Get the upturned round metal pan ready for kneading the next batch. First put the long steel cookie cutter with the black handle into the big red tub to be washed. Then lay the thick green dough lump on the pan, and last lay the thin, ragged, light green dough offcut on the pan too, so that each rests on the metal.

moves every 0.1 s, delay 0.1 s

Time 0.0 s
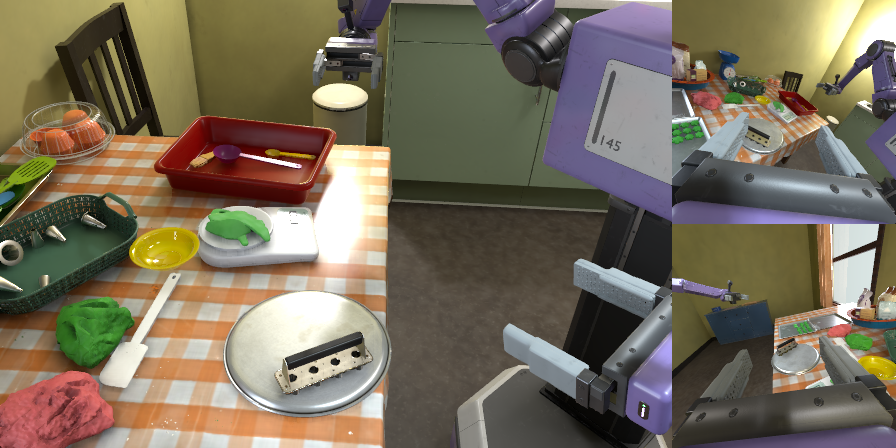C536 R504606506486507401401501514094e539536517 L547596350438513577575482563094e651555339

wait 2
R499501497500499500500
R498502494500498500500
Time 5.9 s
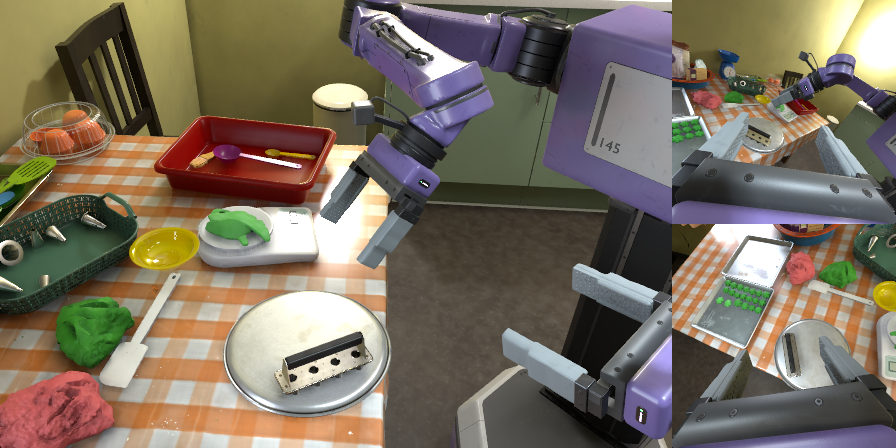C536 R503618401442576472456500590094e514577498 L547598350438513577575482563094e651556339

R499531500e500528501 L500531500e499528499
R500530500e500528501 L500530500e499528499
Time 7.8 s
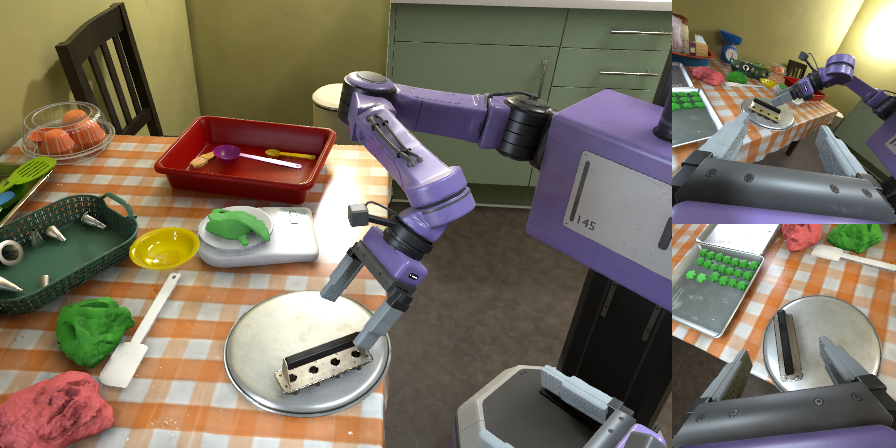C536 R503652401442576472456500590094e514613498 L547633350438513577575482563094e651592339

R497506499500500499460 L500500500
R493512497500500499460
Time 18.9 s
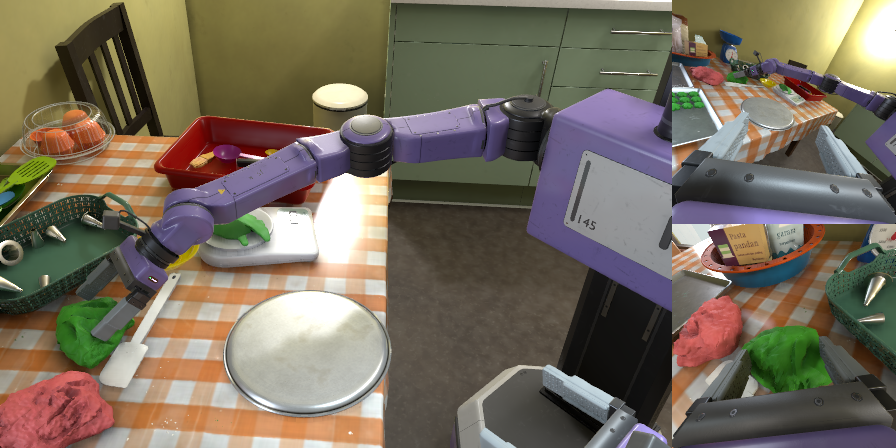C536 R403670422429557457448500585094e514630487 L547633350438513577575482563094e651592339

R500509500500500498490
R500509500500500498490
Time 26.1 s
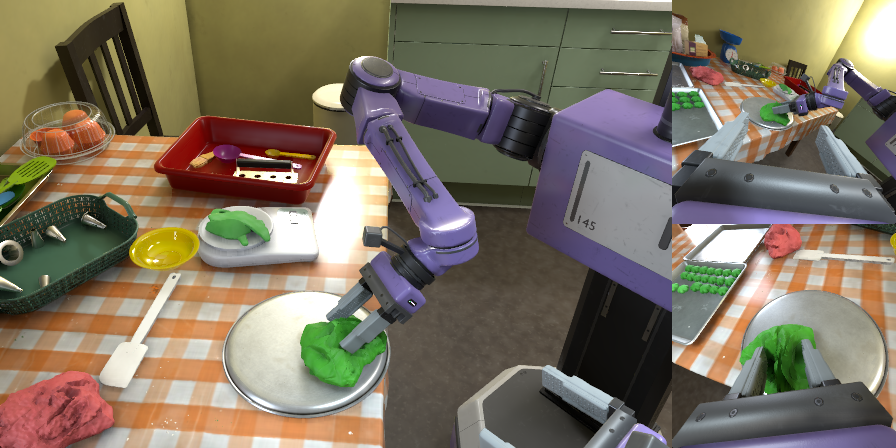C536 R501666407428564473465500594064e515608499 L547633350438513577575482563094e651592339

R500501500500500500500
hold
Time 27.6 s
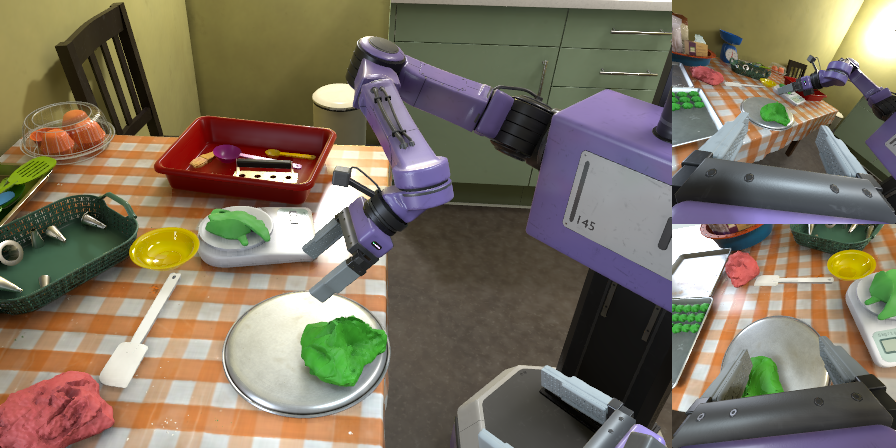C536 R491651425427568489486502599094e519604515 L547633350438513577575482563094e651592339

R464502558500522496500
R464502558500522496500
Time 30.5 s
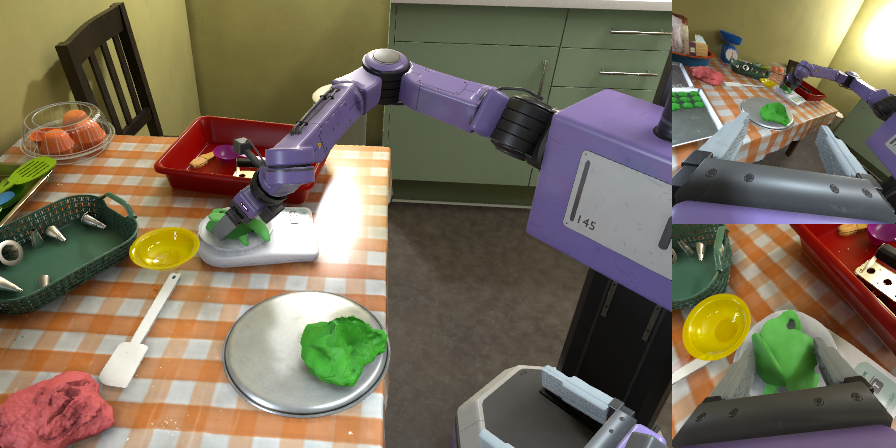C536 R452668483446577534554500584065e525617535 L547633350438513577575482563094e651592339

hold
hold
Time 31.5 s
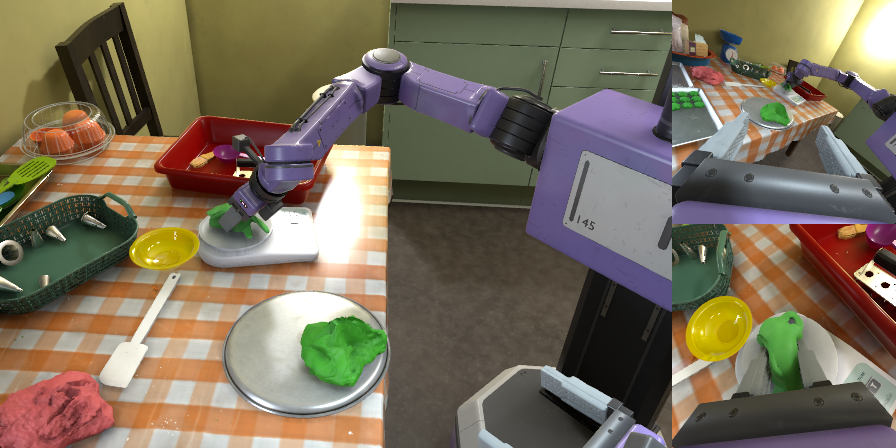C536 R451667483446577534554500584037e525616535 L547633350438513577575482563094e651592339

R503468494500500500497
R503473494
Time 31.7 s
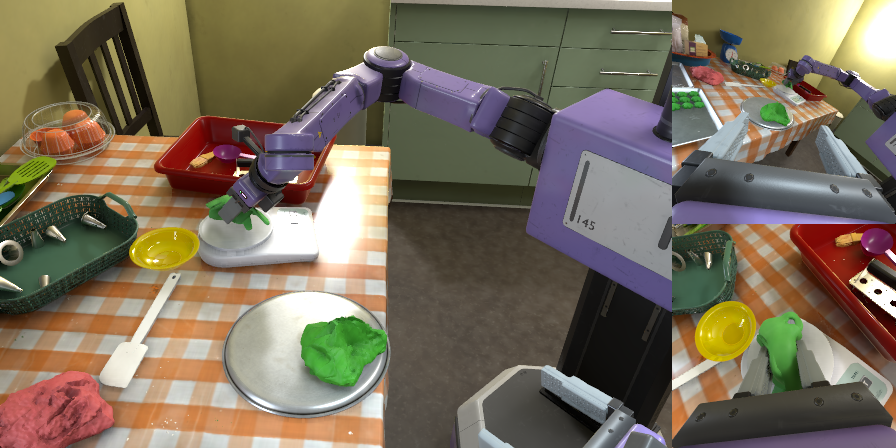C536 R452661483446577534554500584035e525615535 L547633350438513577575482563094e651592339

R502481496500500500497
R501490498
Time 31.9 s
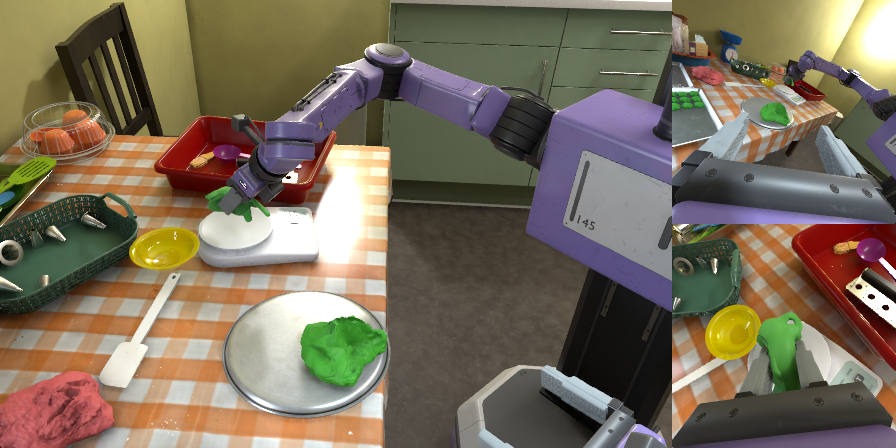C536 R452655481446577534554500584033e525613535 L547633350438513577575482563094e651592339

R500496499500500500497
hold
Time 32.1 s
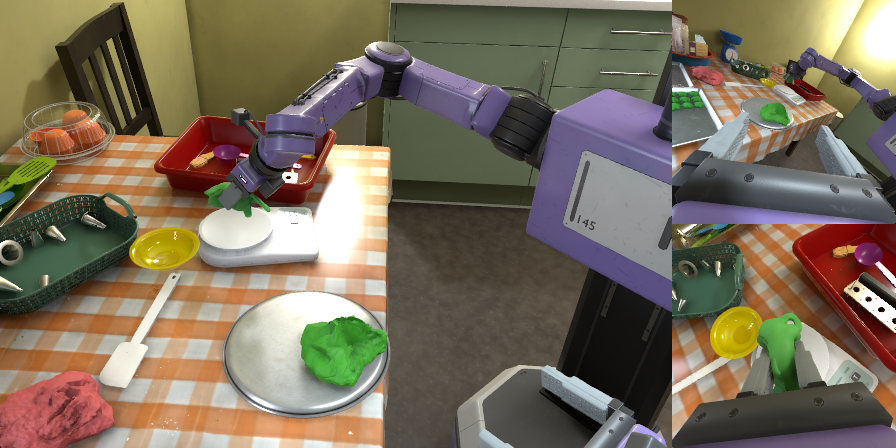C536 R453653481446577534553500584030e525612534 L547633350438513577575482563094e651592339

R500499500500501500497
hold
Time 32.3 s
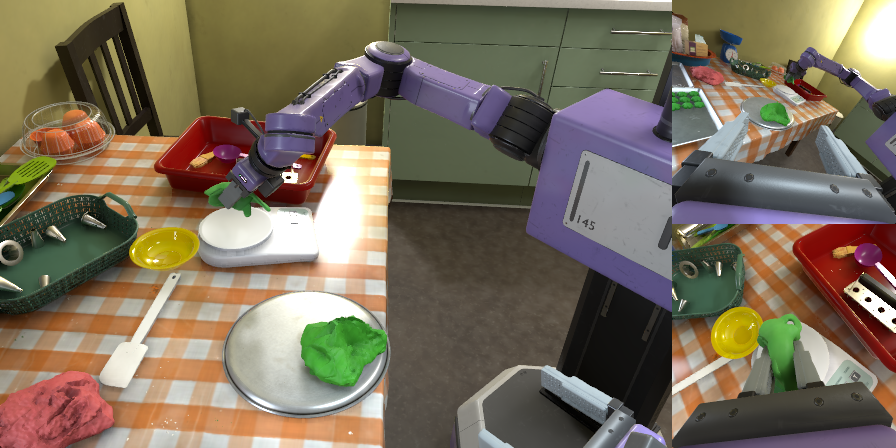C536 R453653481446577534554500584028e525612534 L547633350438513577575482563094e651592339

R501499500500500500497
R501500499
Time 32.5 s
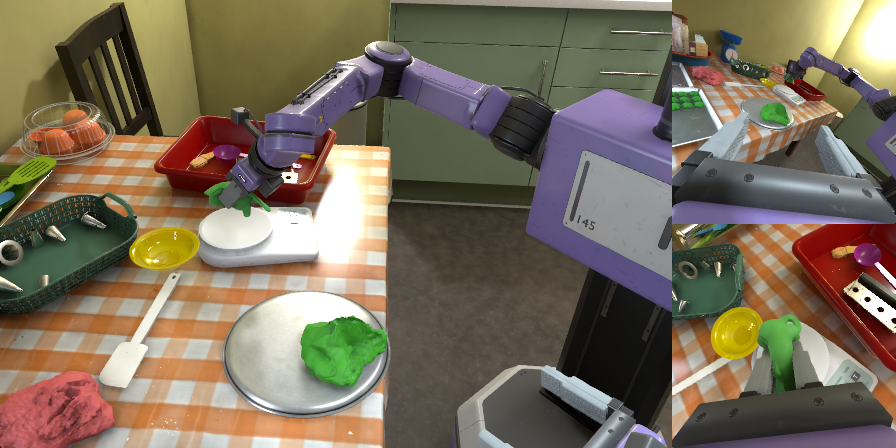C536 R453653481446577535554500584026e525612534 L547633350438513577575482563094e651592339

R501500497500498500497
R502500493500495500500
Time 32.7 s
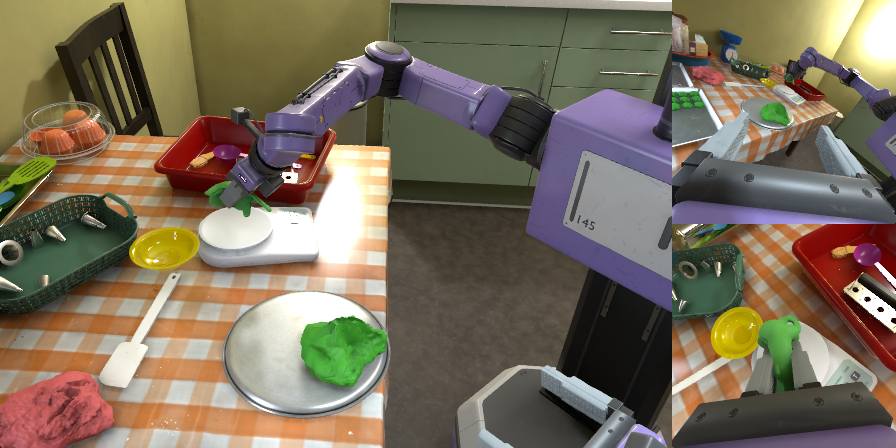C536 R453653481446577534554500584024e525612534 L547633350438513577575482563094e651592339

R504500486500490500500
R506500480500485500497
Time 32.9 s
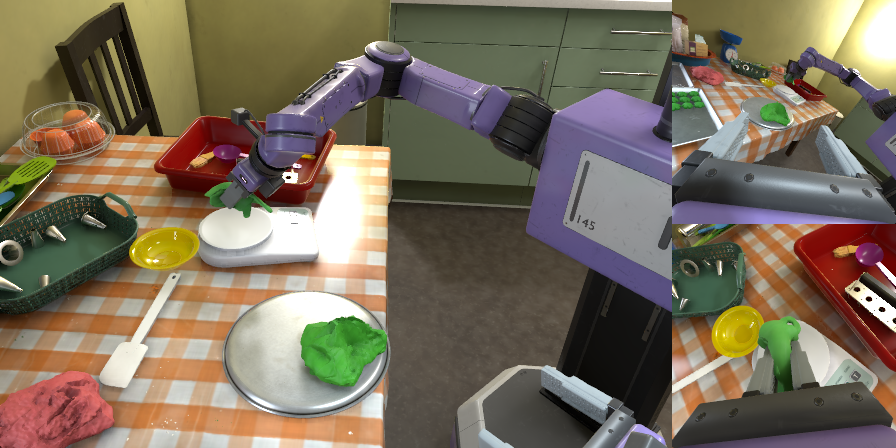C536 R453653480446577533552500585022e525612534 L547633350438513577575482563094e651592339

R508500474500482500500
R509500471500479500500
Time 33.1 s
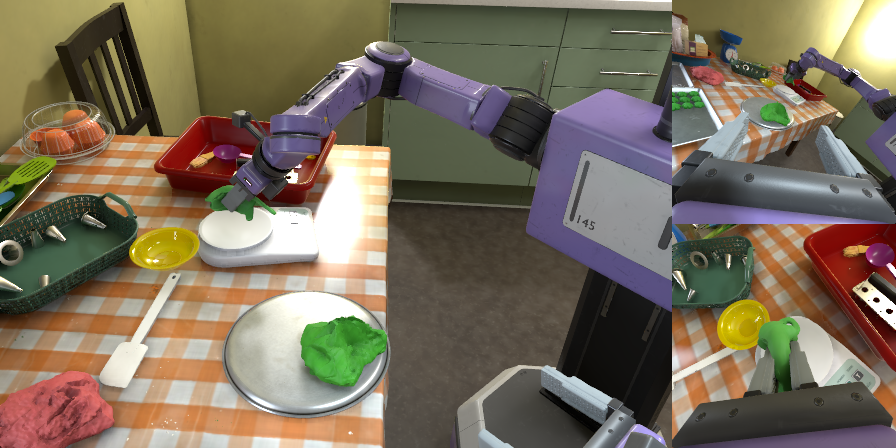C536 R454653477443577529545500589020e525613535 L547633350438513577575482563094e651592339

R509501470500478500500
R510501469499478500497
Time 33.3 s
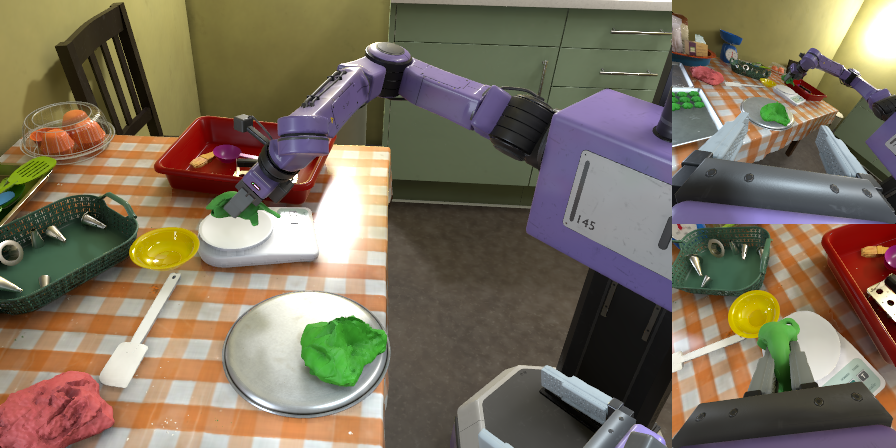C536 R455653472440577522534500594020e525613535 L547633350438513577575482563094e651592339

R510501469499478500496
R510500469499478500500
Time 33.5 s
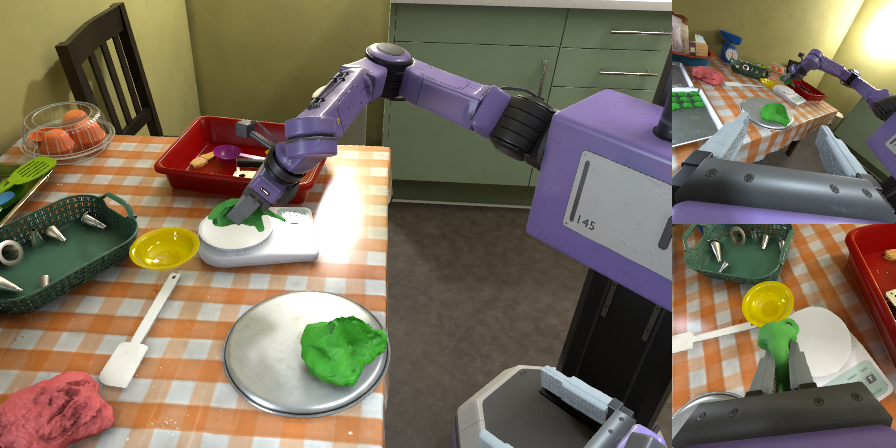C536 R457653466438577513521500598018e525613536 L547633350438513577575482563094e651592339

R511501469500477500500
R511500469500477500500
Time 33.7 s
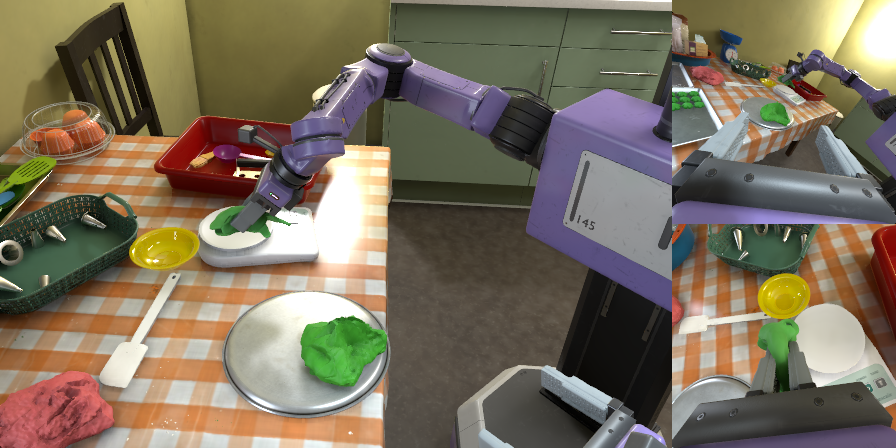C536 R458653462437577507510500599017e525614536 L547633350438513577575482563094e651592339

R511500469500478500500
R511500469499478500500
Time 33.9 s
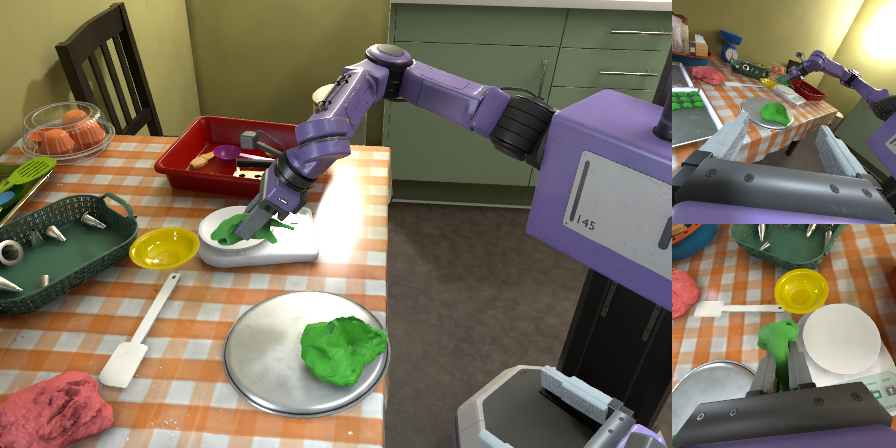C536 R461654455436577496493500600017e525614536 L547633350438513577575482563094e651592339

R512501469499478500500
R512501469499477500500
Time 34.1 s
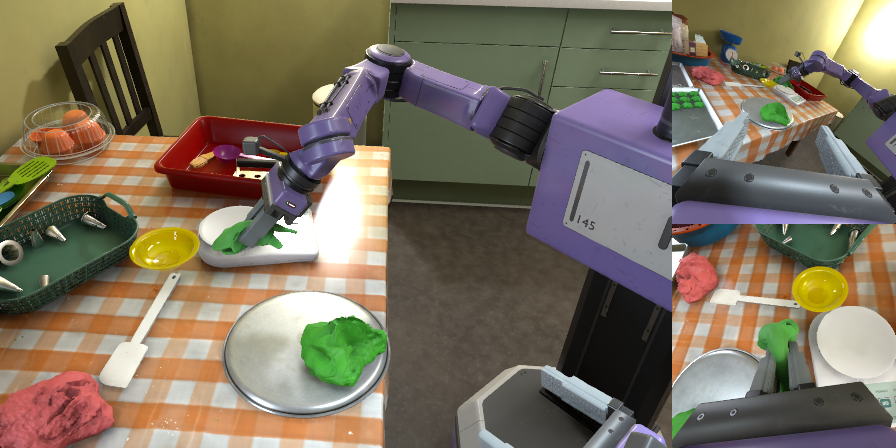C536 R463654450438577487480500598017e525614536 L547633350438513577575482563094e651592339

R512500469500478500500
R512500469499478500500e497503496
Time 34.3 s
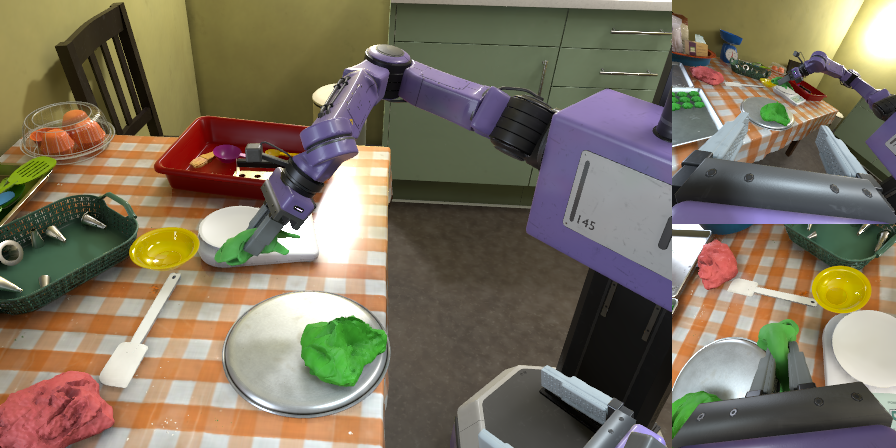C536 R465654444440577479466500594017e525614535 L547633350438513577575482563094e651592339

R513500469499478500500
R513502470499477500500
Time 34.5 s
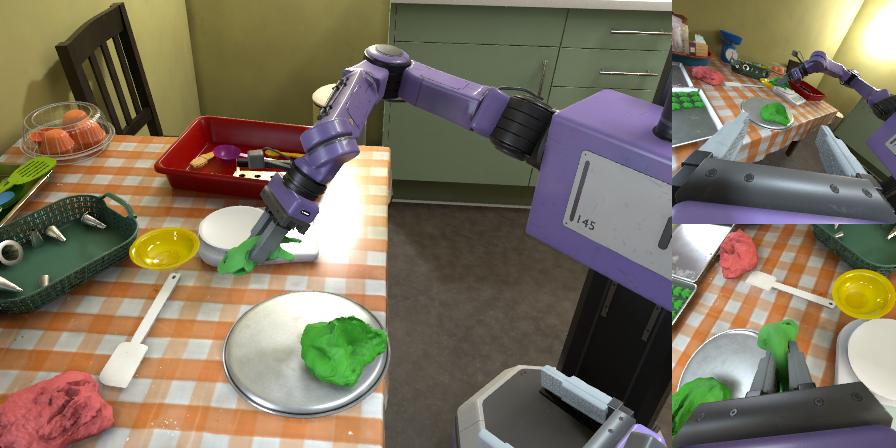C536 R467654438443577471454500589017e524614534 L547633350438513577575482563094e651592339

R512502470500477501500
R513504470500478500500
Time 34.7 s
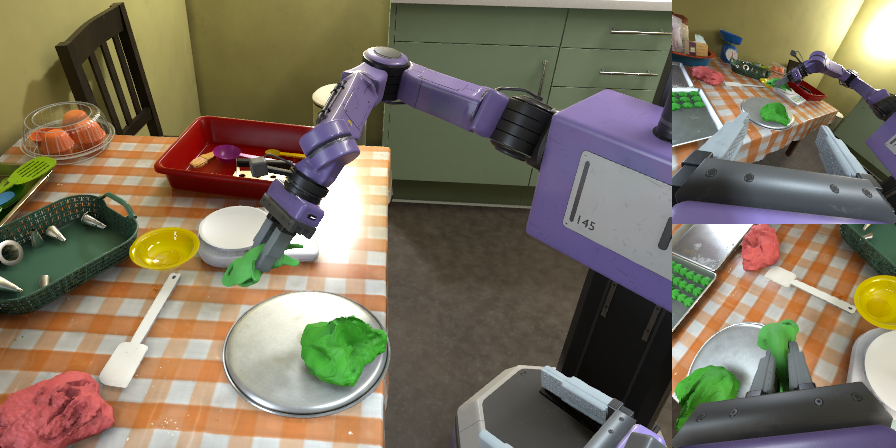C536 R469654433448577463442500582017e524614533 L547633350438513577575482563094e651592339

R513509471500478500500
R513515473499480500500
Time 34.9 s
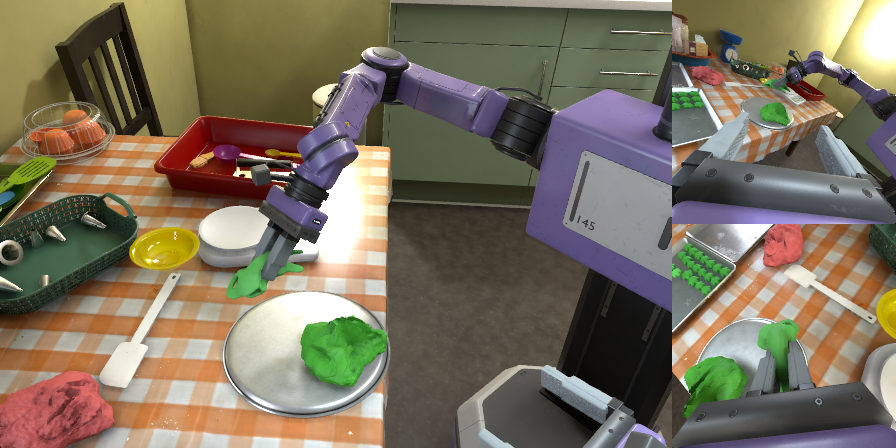C536 R471655428453577456431500573016e523614532 L547633350438513577575482563094e651592339

R509525480499485500500
R506534488499491500500
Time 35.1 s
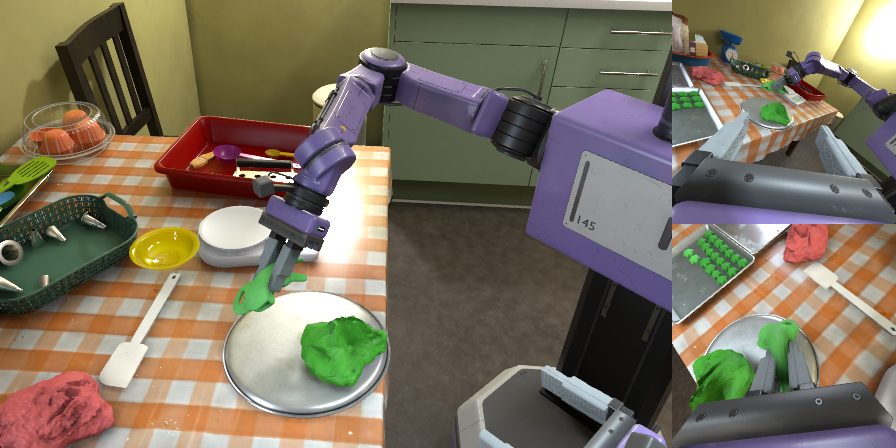C536 R474657423460577451423500563016e522614530 L547633350438513577575482563094e651592339

R503536495
R501531498500498500500
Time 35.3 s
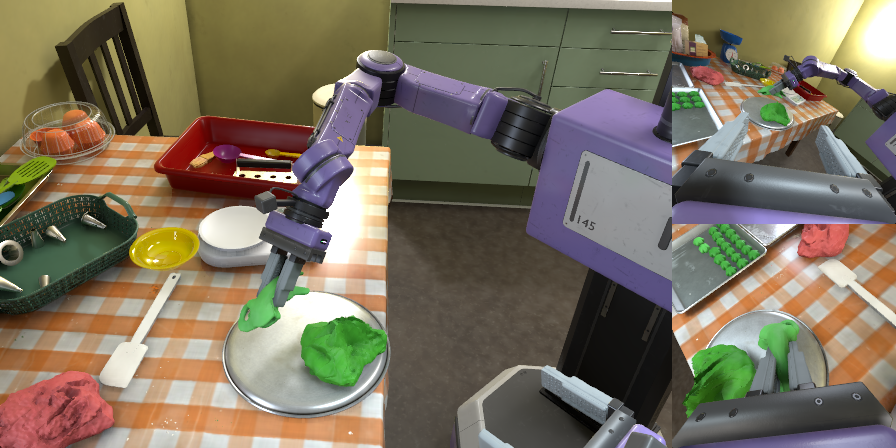C536 R475663420463577448418500558016e521615528 L547633350438513577575482563094e651592339

R501522500
R501516501
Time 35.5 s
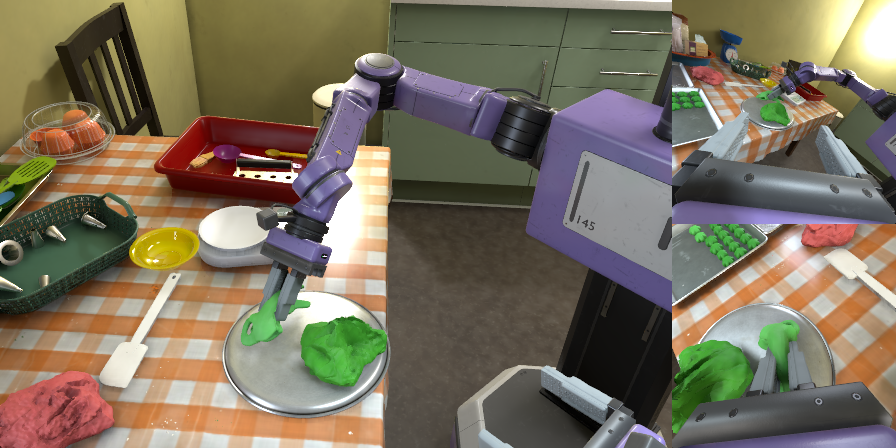C536 R475669419464577447418501557016e520616528 L547633350438514577575482563094e651592339

R500510501
R500505501500500500540
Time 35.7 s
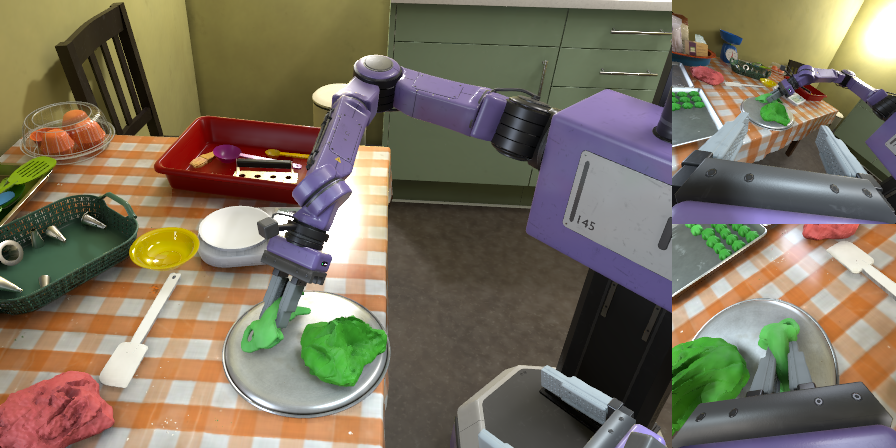C536 R475672419464577447417500556016e520617528 L547633350438513577575482563094e651592339

R500503500500500500540
R500502500500500500540
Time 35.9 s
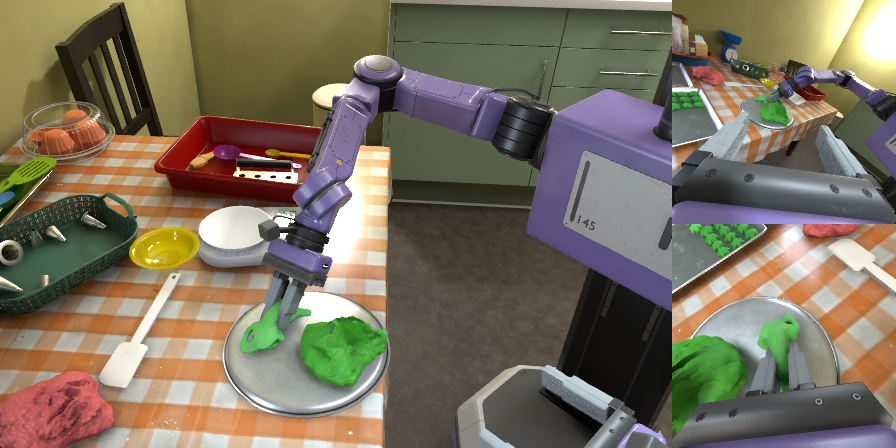C536 R475673419464577447417500556017e520617528 L547633350438513577575482563094e651592339

R500500500500500500514
R500499500
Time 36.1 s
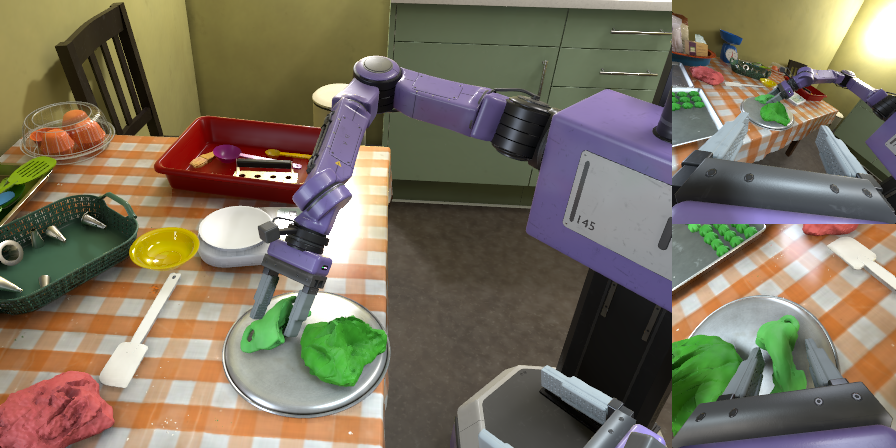C536 R475674419464577447417500556058e520617528 L547633350438513577575482563094e651592339

hold
hold
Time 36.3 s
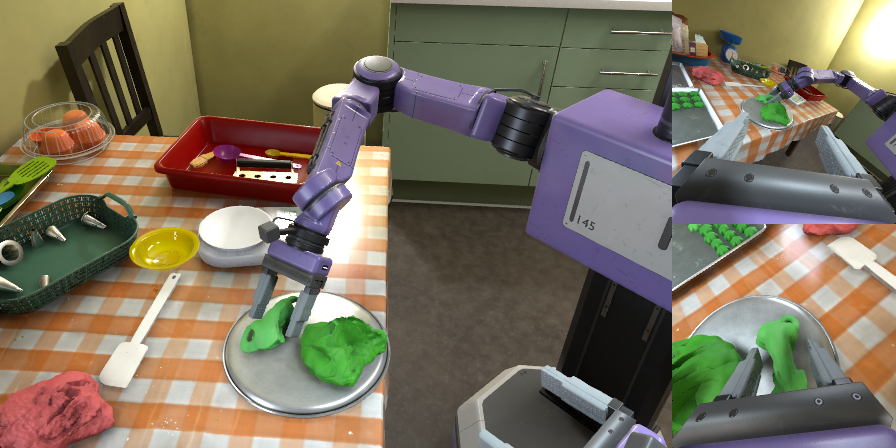C536 R475674419464577447417500556063e520617528 L547633350438513577575482563094e651592339

hold
R501494501
R502486502
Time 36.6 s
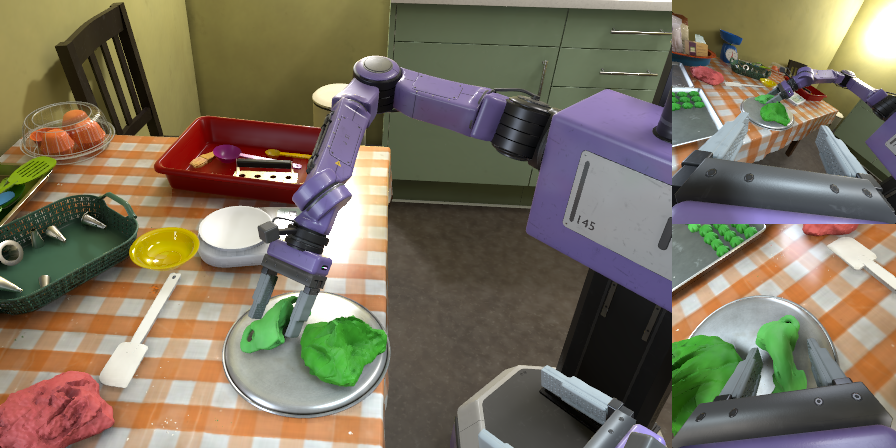C536 R475674419464577447417500556063e520617527 L547633350438513577575482563094e651592339

R503472505
R505461508500500500530
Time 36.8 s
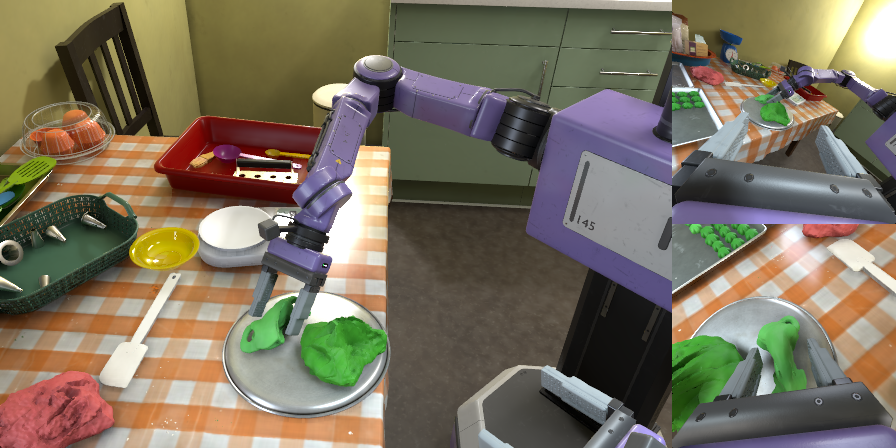C536 R475673419464577447417500556063e520617528 L547633350438513577575482563094e651592339

R508451512
R511447516
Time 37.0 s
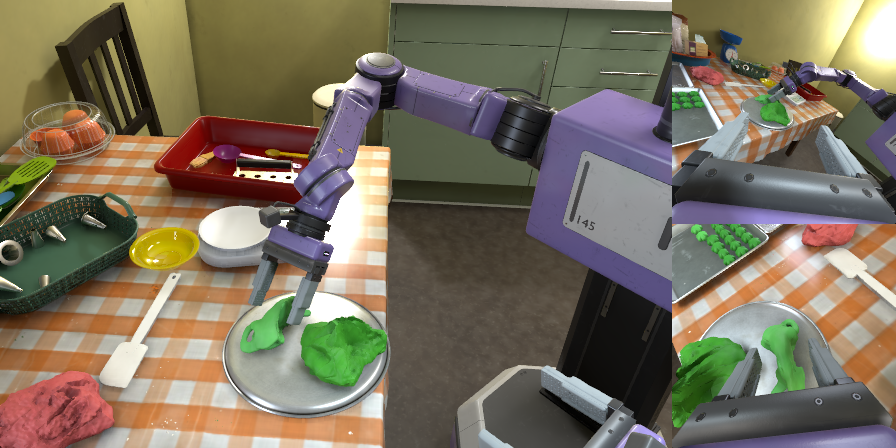C536 R476666421464577447417500556081e521616530 L547633350438513577575482563094e651592339

R513446518
R513451518
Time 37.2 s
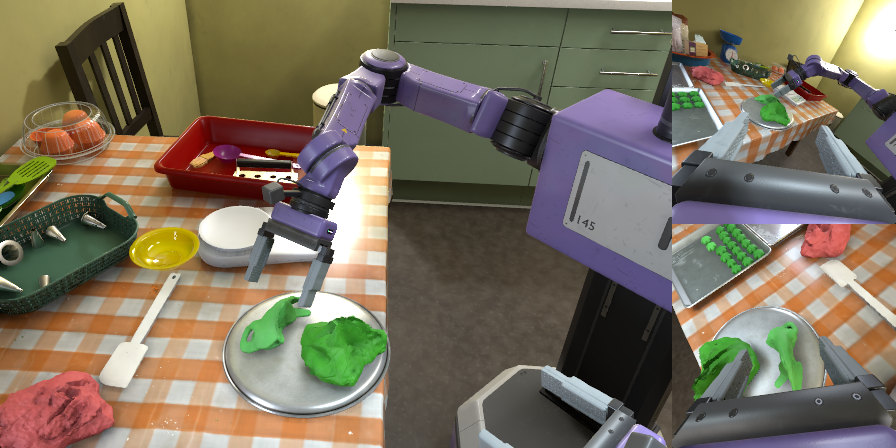C536 R477659423464576447417500556093e523615533 L547633350438513577575482563094e651592339

R510462514
R507475510
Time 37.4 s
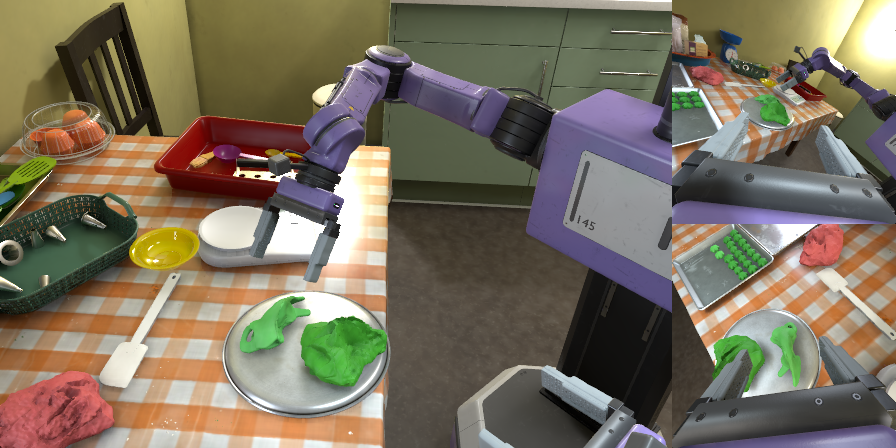C536 R480647427464576446417500556093e525614536 L547633350438513577575482563094e651592339

R503487505
hold
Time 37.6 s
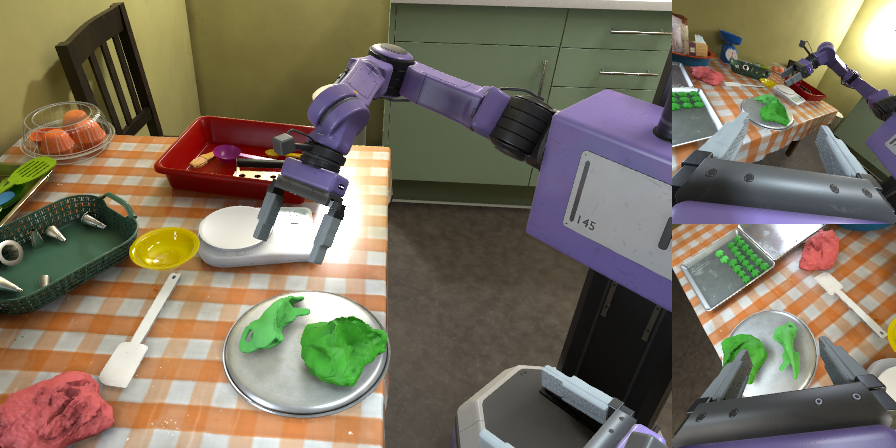C536 R482642429464576447417500556093e526614537 L547633350438513577575482563094e651592339

hold
hold
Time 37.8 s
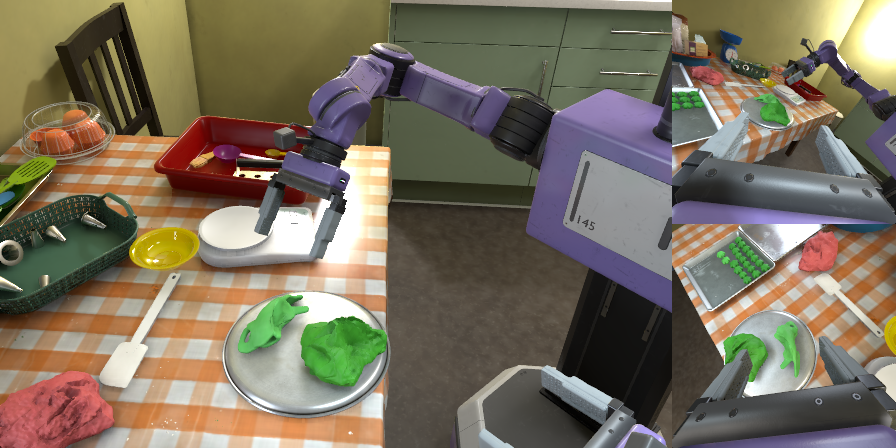C536 R482640429464577447417500556093e526614537 L547633350438513577575482563094e651592339

hold
hold
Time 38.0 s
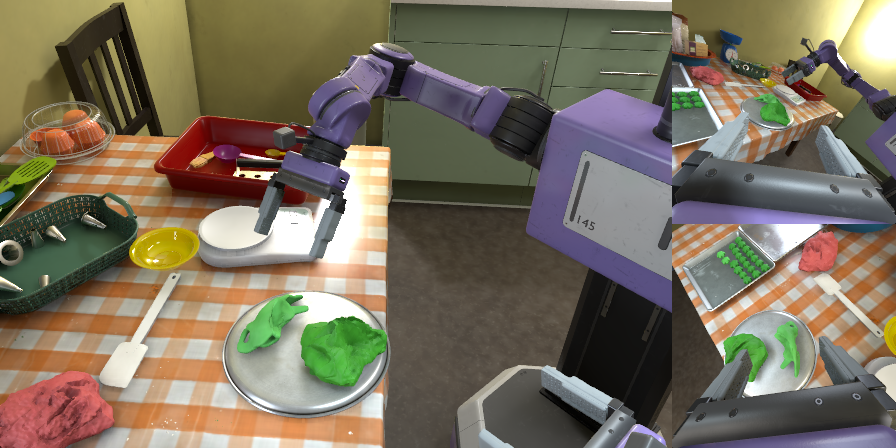C536 R482640429464577447417500556093e526614537 L547633350438513577575482563094e651592339

hold
hold
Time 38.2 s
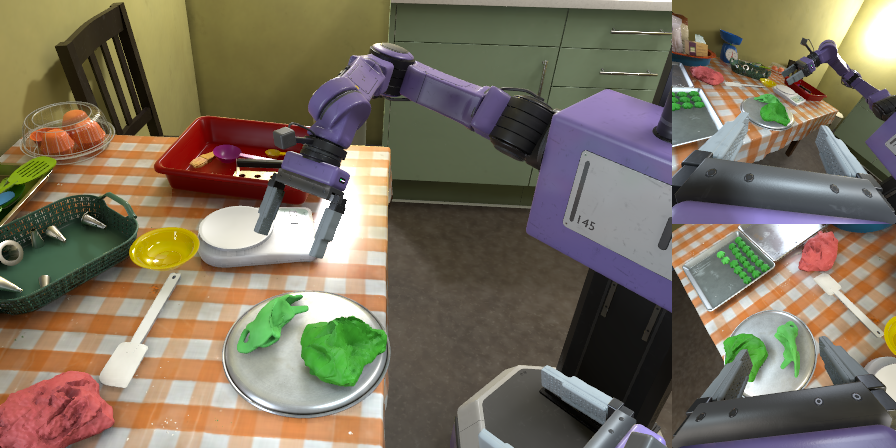C536 R482640429464577447417500556093e526614537 L547633350438513577575482563094e651592339

hold
hold
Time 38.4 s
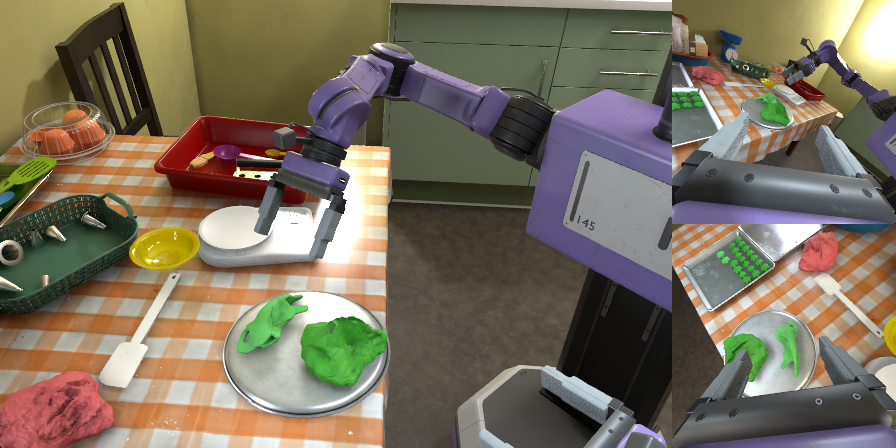C536 R482640429464577447417500556093e526614537 L547633350438513577575482563094e651592339

hold
hold
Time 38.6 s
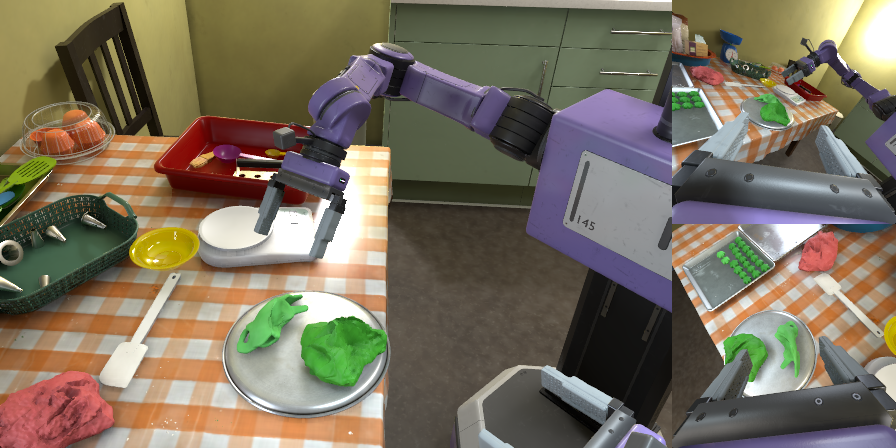C536 R482640429464577447417500556093e526614537 L547633350438513577575482563094e651592339

done
